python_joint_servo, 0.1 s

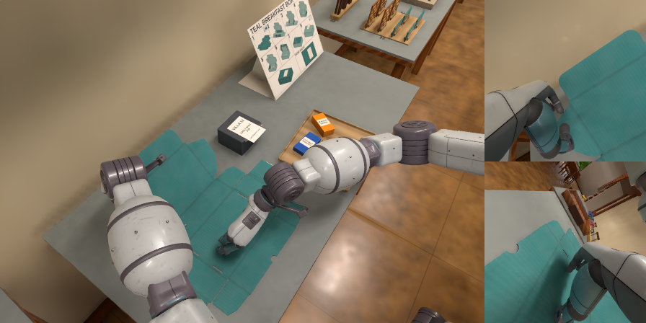R joints 82 16 -73 94 53 -52 -35, 698 226 20, 45 8 -89, -13 99 2, 57, tips 15 4 153, 19 110 155, 8 54 91. L joints 94 42 -60 66 56 -71 28, 930 383 107, -16 -2 -99, -98 -13 16, 12, tips 25 -38 131, 25 -88 133, 9 -54 82. Torso joints 444. Base. Camera 375 533 942, 42 -45 -79, -73 -68 1
right.servo_j([1.425, 0.274, -1.269, 1.637, 0.932, -0.911, -0.612])
right.gripper.move(0.057)
right.move_thumb(0.015, 0.004, 0.153)
right.move_index(0.019, 0.110, 0.155)
right.move_middle(0.008, 0.054, 0.091)
left.servo_j([1.636, 0.727, -1.053, 1.154, 0.977, -1.234, 0.496])
left.gripper.move(0.012)
left.move_thumb(0.025, -0.038, 0.131)
left.move_index(0.025, -0.088, 0.133)
left.move_middle(0.009, -0.054, 0.082)
torso.move(0.444)
base.move(0.000, 0.000, 0.000)

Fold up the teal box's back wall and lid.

right.servo_j([1.420, 0.265, -1.280, 1.593, 0.960, -0.896, -0.651])
right.gripper.move(0.056)
right.move_thumb(0.021, 0.006, 0.154)
right.move_index(0.021, 0.111, 0.155)
left.servo_j([1.662, 0.727, -1.050, 1.158, 1.048, -1.366, 0.460])
left.gripper.move(0.020)
left.move_thumb(0.025, -0.029, 0.133)
left.move_index(0.025, -0.088, 0.135)
left.move_middle(0.009, -0.055, 0.082)
torso.move(0.442)
